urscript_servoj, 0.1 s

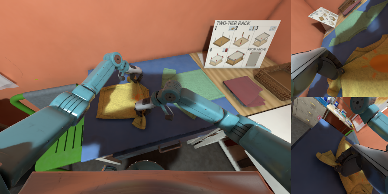R joints 47 24 -60 108 58 -67 -19, 398 13 812, 1 3 -100, 12 99 3, 0, tips 14 41 123, 23 55 125, 4 56 125. L joints 61 6 -35 53 53 -66 -39, 630 55 812, 1 -1 -100, -51 86 -1, 0, tips 15 -41 122, 18 -57 125, 4 -57 123. Torso joints 271. Base. Head 0 55. Camera 155 0 1315, 57 0 -82, 0 -100 0
servoj([0.8252, 0.4165, -1.0516, 1.8804, 1.0053, -1.1750, -0.3248]) # right
rq_move(255) # right
set_thumb([0.014, 0.041, 0.123]) # right
set_index([0.023, 0.055, 0.125]) # right
set_middle([0.004, 0.056, 0.125]) # right
servoj([1.0562, 0.0982, -0.6159, 0.9238, 0.9287, -1.1489, -0.6808]) # left
rq_move(254) # left
set_thumb([0.015, -0.041, 0.122]) # left
set_index([0.018, -0.057, 0.125]) # left
set_middle([0.004, -0.057, 0.123]) # left
set_torso([0.271])
set_base([0.000, 0.000, 0.0000])
set_head([-0.0010, 0.9586])

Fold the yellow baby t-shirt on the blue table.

servoj([0.8522, 0.4164, -1.0369, 1.9122, 1.0240, -1.2139, -0.2933]) # right
set_thumb([0.020, 0.070, 0.107]) # right
set_index([0.019, 0.034, 0.115]) # right
set_middle([0.005, 0.045, 0.120]) # right
servoj([1.0699, 0.1088, -0.6128, 0.9696, 0.9265, -1.1909, -0.6462]) # left
rq_move(255) # left
set_thumb([0.019, -0.069, 0.108]) # left
set_index([0.020, -0.036, 0.115]) # left
set_middle([0.005, -0.048, 0.120]) # left
set_head([-0.0021, 0.9584])
